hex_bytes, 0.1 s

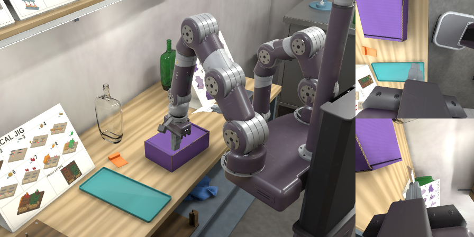R 154 939 1572, -75 23 62, -17 -97 15, 0. L -16 910 1256, -7 99 8, 67 11 -73, 0. Base. Camera 1882, 0 53 85, 100 1 0

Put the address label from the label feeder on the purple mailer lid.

90C8058258007D7807FF88008008008038067FFFEE800800800
